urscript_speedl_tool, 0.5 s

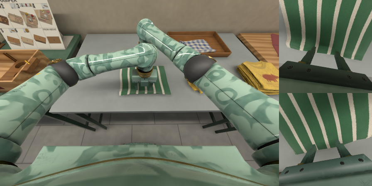R 31 433 455, 1 100 0, -100 1 2, 63. L 22 430 280, 0 100 -1, 100 0 -1, 63. Base. Head 0 60. Camera 1272, 0 87 50, 100 0 0

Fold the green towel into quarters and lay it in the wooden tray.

speedl(in_tool([-0.003, 0.016, 0.011, 0.00, 0.01, -0.13]), a=5) # right
rq_move(108) # right
speedl(in_tool([0.001, 0.013, 0.010, 0.01, 0.00, -0.11]), a=5) # left
rq_move(109) # left
set_base([0.000, 0.000, 0.000])
set_head([0.00, 0.00])
